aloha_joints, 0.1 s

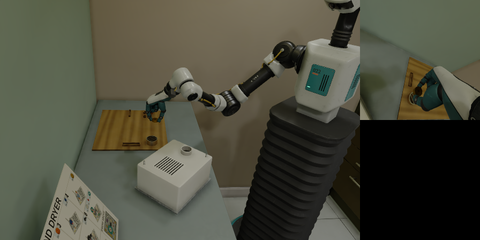R joints 27 27 94 -3 -97 47, 506 -471 178, 0 0 -100, 56 -83 0, 11, tips 15 28 124, 15 63 125, 6 45 62, -10 43 55, -22 42 50. Torso joints 433. Base. Camera 1193 335 761, -64 -60 -48, -72 69 8
[0.473, 0.473, 1.641, -0.055, -1.699, 0.828, 0.11, 0.015, 0.028, 0.124, 0.015, 0.063, 0.125, 0.006, 0.045, 0.062, -0.010, 0.043, 0.055, -0.022, 0.042, 0.050, 0.433, 0.000, 0.000, 0.000]

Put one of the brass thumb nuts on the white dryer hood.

[0.465, 0.482, 1.651, -0.045, -1.702, 0.834, 0.00, 0.018, 0.045, 0.119, 0.018, 0.046, 0.120, 0.006, 0.046, 0.062, -0.010, 0.043, 0.056, -0.022, 0.042, 0.050, 0.433, 0.026, 0.011, -0.028]
